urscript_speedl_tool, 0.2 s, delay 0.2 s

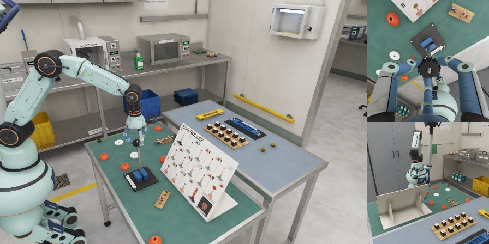R -215 662 1003, 1 100 0, -52 1 -86, 43, tips 0 -26 146, 26 15 146, -28 17 146. Base. Camera 902, 1 48 88, 100 -1 0

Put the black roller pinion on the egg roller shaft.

speedl(in_tool([0.000, 0.000, 0.010, 0.00, 0.00, 0.00]), a=5)
rq_move(203)
set_thumb([0.000, 0.000, 0.000])
set_index([0.000, 0.000, 0.000])
set_middle([0.000, 0.000, 0.000])
set_base([0.000, 0.000, 0.00])
